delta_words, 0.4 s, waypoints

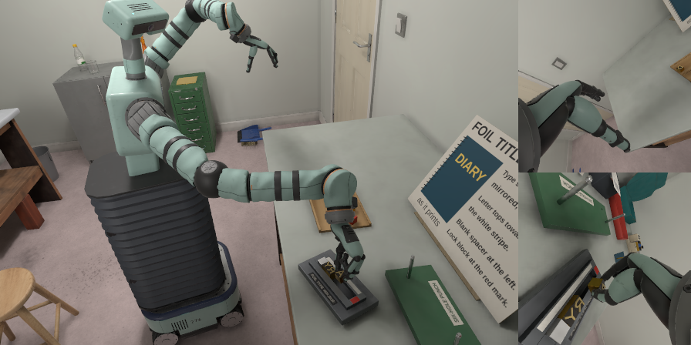R 124 635 512, -32 93 -18, 45 -1 -89, 7, tips 14 26 104, 14 53 106, 6 38 52. L -26 363 1192, 0 100 0, -96 0 -28, 81, tips 13 10 103, 18 -89 104, 3 -90 105. Base. Camera 1554, -6 56 83, 100 10 0

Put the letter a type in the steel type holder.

R right 1 down 9 away 1 tipaway 0 close 7t501509497i501491498m500500500 L right 0 B500500500
